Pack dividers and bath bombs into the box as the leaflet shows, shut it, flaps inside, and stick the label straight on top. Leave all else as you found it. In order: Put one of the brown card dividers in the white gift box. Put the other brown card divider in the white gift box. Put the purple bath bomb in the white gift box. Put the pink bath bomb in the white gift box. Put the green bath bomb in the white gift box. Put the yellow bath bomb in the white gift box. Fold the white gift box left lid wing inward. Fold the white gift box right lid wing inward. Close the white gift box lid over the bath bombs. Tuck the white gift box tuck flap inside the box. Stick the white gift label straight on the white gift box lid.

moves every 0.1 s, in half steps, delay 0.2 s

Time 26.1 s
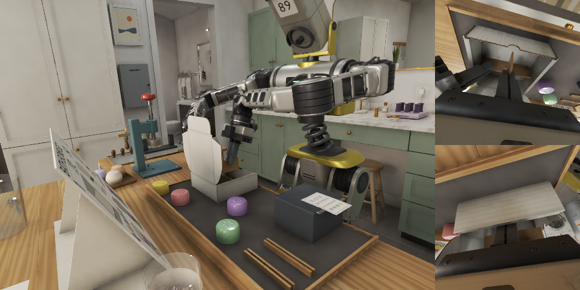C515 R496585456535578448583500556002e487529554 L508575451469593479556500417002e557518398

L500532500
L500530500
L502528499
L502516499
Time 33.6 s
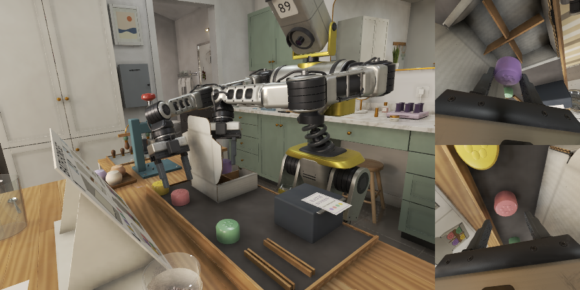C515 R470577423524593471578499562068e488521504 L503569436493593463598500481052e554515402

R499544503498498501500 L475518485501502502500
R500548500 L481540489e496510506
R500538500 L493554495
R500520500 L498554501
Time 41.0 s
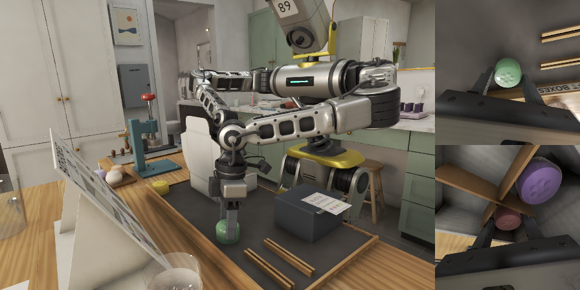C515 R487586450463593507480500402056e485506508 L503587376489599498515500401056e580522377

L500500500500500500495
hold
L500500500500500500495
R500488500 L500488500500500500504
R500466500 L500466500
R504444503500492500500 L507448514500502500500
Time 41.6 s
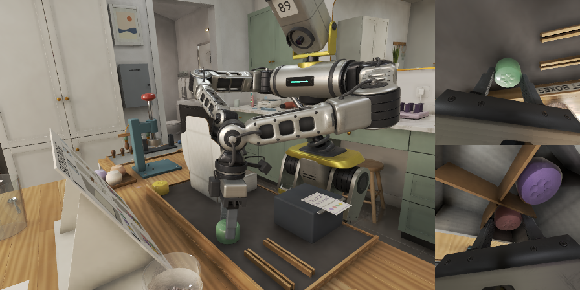C515 R488586450463593507480500402056e485506508 L503587376490599498515500401053e580522377

R508434507499474498500 L521438539502506499500e515466486
R514430515500454496500 L533442564500510500500
R520430528501438493500 L542456586500510500500
R526432534501430493500 L543468601501510497500
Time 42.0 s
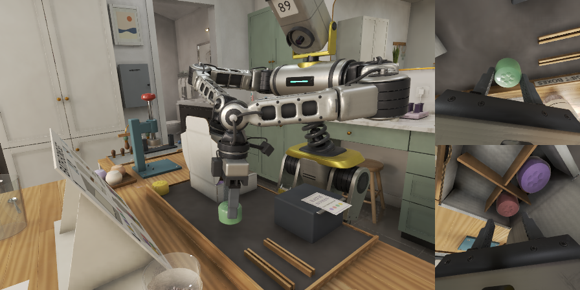C515 R489574451464593502494500400056e485500512 L506576382489599499512500401053e582517375

R526434539503426492500e501466589 L537470607501508497500
R522436540505426491500e506474589 L529474608500508500500
R520438541505426493500e508484590 L521478610500508500500
R514440542506426495500e512490583 L509482614502508499500
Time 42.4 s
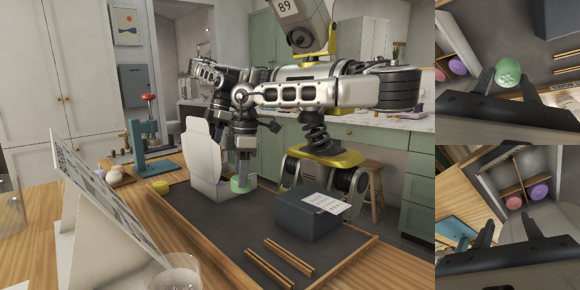C515 R494559459472595486546500411056e484492530 L514569404490599499505500400053e585514373

R506444544506424495500e515498577 L498488614502508499500
R494450543506424495500e516504570 L487496613502512499500
R482454540507426496500 L477504612500516500500
R466462535508426498504 L469508609500518500500e427498569
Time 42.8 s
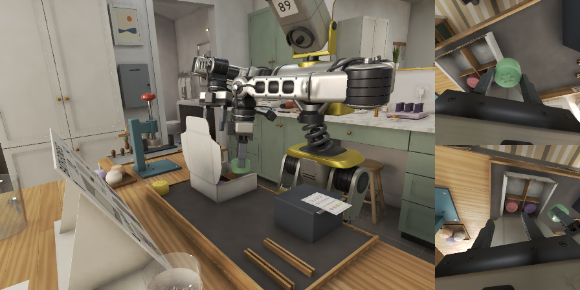C515 R496546468487597478586500450056e486490549 L515565429490599500499500400053e576512379

R453474527509424500500 L462512605500518500500
R439488517509424500509 L463512592501516502500
R431500505510424502500 L470512570501514502500
R429516490509424505500e485504461 L481508543503510501500
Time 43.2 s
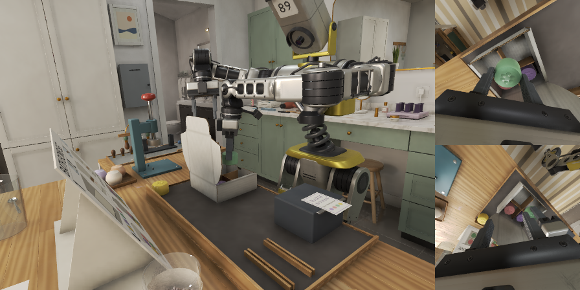C515 R488538475501598480600500504068e488492558 L508567452490600501486500401053e560512393

R428528475507424505500e482504444 L493504517
R431540465507426505500e480512432 L499500503500500500500
R437548453505426506500e481518420
R442554446504424509500e485520416
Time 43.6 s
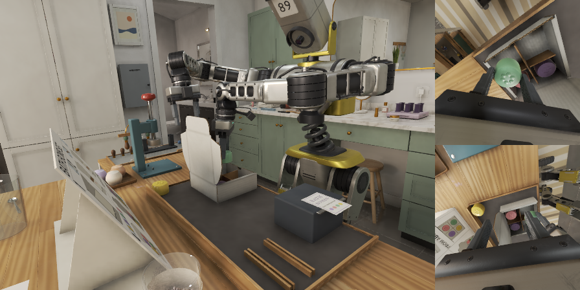C515 R472542472509599489582500557068e485494550 L504569460490599503480500402053e554514402

R448560439504424509500e491524409
R453564436503424510500e495528404
R454568433501424511500
R458570433501426511500
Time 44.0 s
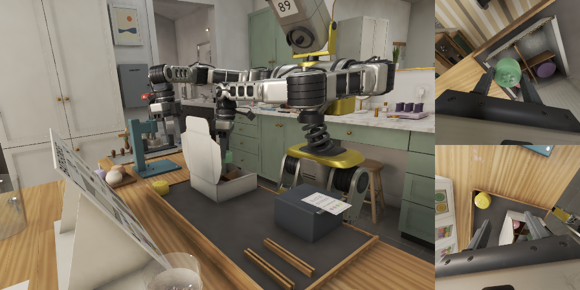C515 R460554460509600497538500592068e482499531 L504569460490599502480500402053e554513402

R463574434499426512500
R472572447498436510500
R484562468499456507500
R492542484498474505500
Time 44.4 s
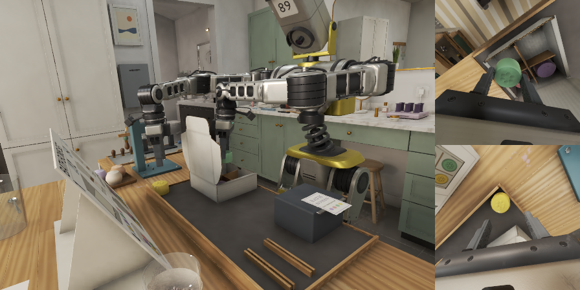C515 R452570446503600500484500599068e484507511 L504569460490599502480500402053e554514402

R497520495
hold
hold
R499522498501500502500 L499510498501492502500
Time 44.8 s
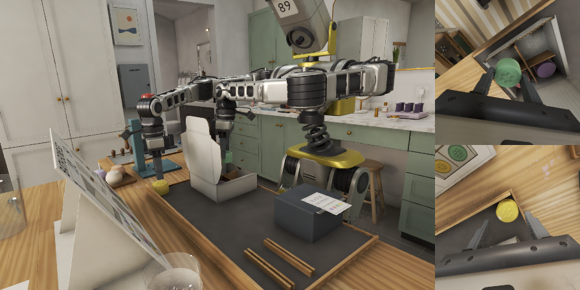C515 R450577443501600500468500595068e486513505 L504569460490599502480500402053e554514402

R499544498 L496524497501486502500
R499550498e506520490 L497542499500490500500
R499538498 L498554501
R500520500 L500554500
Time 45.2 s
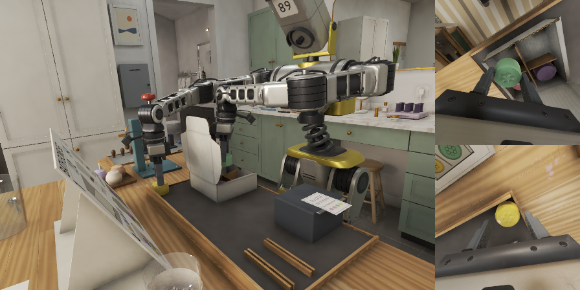C515 R450583443500600500468500595068e487516504 L504573460489599502486500401053e554515402

L500546500
L498536501500504500500
L496526502500510500500
R500500500 L498514501
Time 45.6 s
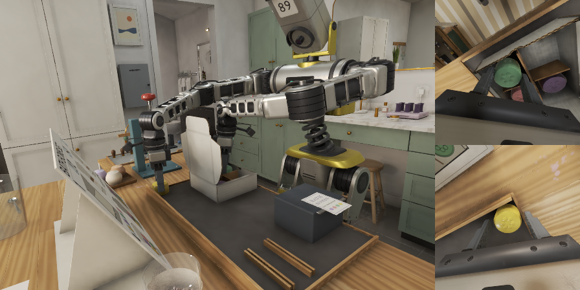C515 R450587443500600500468500595068e487518503 L504584460490599502486500401053e554521403

hold
hold
R500500500500500500495 L500500500500500500510
L500500500500500500503
R500500500500500500495
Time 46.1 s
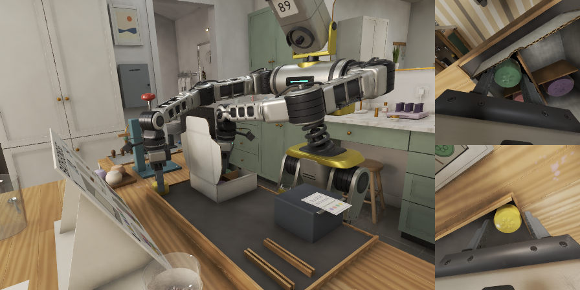C515 R450587443500600500468500595068e487518503 L503587460490599502483500402053e554523404

hold
R500500500500500500495
hold
R500500500500500500495
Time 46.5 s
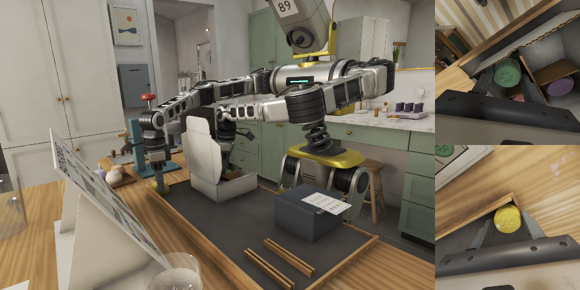C515 R450587443500600500468500595060e487518503 L503587460490599502483500402056e554523404

hold
R500496500 L499496498
R502478499 L499478498
R501456502500504500495 L502456499e499472494
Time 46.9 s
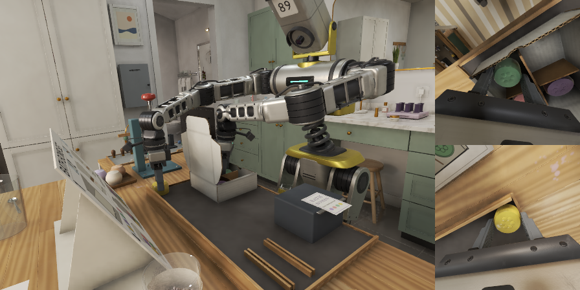C515 R450587443500600500468500595053e487518503 L503587460490599502482500402056e554523404

R500440518500526500500 L504438494500504500500e501460488
R502438535499552498504 L504424485500508500500
R507448550500566496500 L510416466501512502500
R514458560500572496500 L516412446499518503500
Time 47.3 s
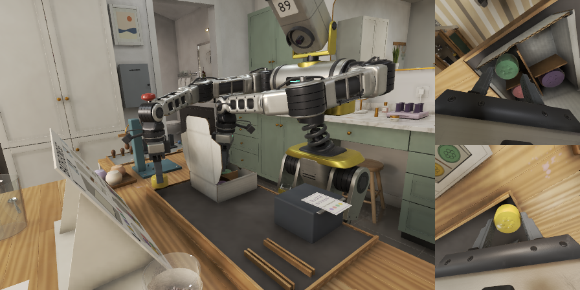C515 R450579444500600500476500597053e486513506 L503578459489599502481500402056e554518402

R526464567500574496500e486468585 L521412434499526503500
R541466574500572496500e492466593 L524414430501532502495
R560466573498566496500e499476603 L520418428502540504500
R578466569498558496500e506480599 L514422424502546504495
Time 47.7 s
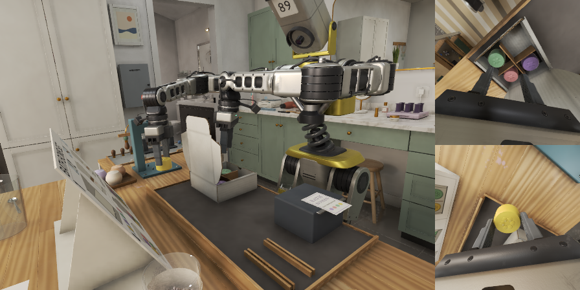C515 R453569457502600499528500596053e482507523 L507559449488599504468500405056e561508392

R594466556498546496500e512478583 L499434416502548504500
R603472543500538496500e513484563 L482450409504548503495
R610476524500534496500e510486539 L467468405504544503500
R613482507498534496500e507486519 L461488408502538504495
